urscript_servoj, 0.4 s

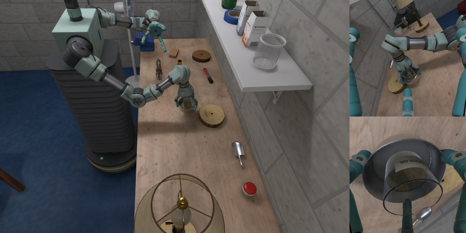R joints 46 13 -11 82 136 147 135, 618 -263 103, 23 -3 -97, 97 -9 23, 111, tips 0 -66 148, 56 28 147, -55 30 147. L joints 58 35 -45 120 -96 51 -122, 446 -39 395, 9 -99 -13, -100 -8 -3, 142, tips 0 82 147, 71 -41 147, -71 -41 147. Torso joints 460. Camera 432 -1127 1005, 8 64 -76, 100 -9 3
servoj([0.7993, 0.2191, -0.1865, 1.4366, 2.3800, 2.5644, 2.3496]) # right
rq_move(56) # right
set_thumb([0.000, -0.066, 0.148]) # right
set_index([0.056, 0.028, 0.147]) # right
set_middle([-0.055, 0.030, 0.147]) # right
servoj([1.0174, 0.6070, -0.7822, 2.1030, -1.6760, 0.8818, -2.1206]) # left
rq_move(0) # left
set_thumb([0.000, 0.082, 0.147]) # left
set_index([0.071, -0.041, 0.147]) # left
set_middle([-0.071, -0.041, 0.147]) # left
set_torso([0.460])

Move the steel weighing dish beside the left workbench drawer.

servoj([0.9873, -0.0339, -0.0973, 1.0043, 2.4378, 2.1643, 2.4111]) # right
rq_move(82) # right
set_thumb([0.001, -0.049, 0.149]) # right
set_index([0.031, 0.014, 0.146]) # right
set_middle([-0.031, 0.018, 0.146]) # right
servoj([1.0167, 0.6075, -0.7821, 2.1047, -1.6764, 0.8813, -2.1200]) # left
